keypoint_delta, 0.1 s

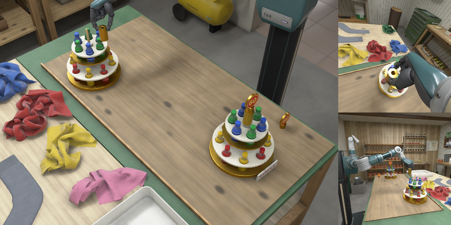R -252 913 1272, 1 94 -35, -100 0 -1, 14, tips 15 27 124, 15 67 125, 7 45 62, -10 42 56, -22 42 51. Base. Camera 1193, 0 74 67, 100 0 0

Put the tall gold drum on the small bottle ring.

R465470523482500499510500501t501511498i501490498m500500500r500499500l500500500 B500500500
